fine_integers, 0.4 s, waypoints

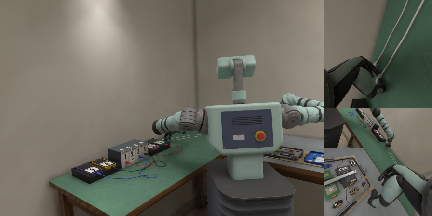R 433 -333 133, -5 2 -100, 41 91 0, 18, tips 14 18 90, 14 60 92, 6 37 62. L 675 347 0, -3 35 -94, -93 -35 -10, 3, tips 14 -27 90, 16 -48 91, 5 -37 60. Base. Camera -1115 391 566, 99 -2 -17, -2 -100 -5
43265,-33296,13311,-6431,-30192,-120,1779,1354,1805,9043,1399,6025,9183,550,3662,6185,67543,34666,-32,-23521,15976,3218,313,1422,-2670,8985,1566,-4823,9146,503,-3662,6004,0,0,0

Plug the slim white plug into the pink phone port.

43296,-33287,13304,-6432,-30204,-120,1846,1340,1786,9042,1402,6031,9179,547,3674,6171,65680,32553,3000,-23014,16555,3239,0,1583,-3693,8581,1708,-3773,8644,504,-3662,5637,-1,1,1
